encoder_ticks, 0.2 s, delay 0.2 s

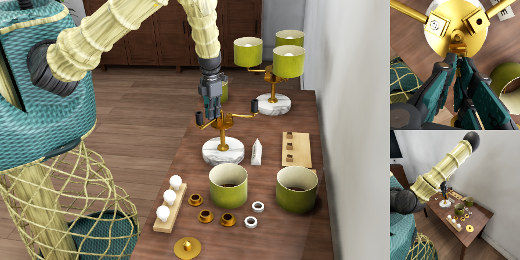R joints 138 38 18 126 -74 -42 58, 581 -276 225, 0 0 -100, -1 -100 0, 9. Torso joints 688. Base. Camera 0 -1370 937, 35 77 -53, 89 -46 -7
3624,2480,2255,3486,1206,1567,2705,9,688,0,0,2048

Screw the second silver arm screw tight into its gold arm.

3634,2388,2208,3476,1286,1651,3216,0,689,0,0,2048
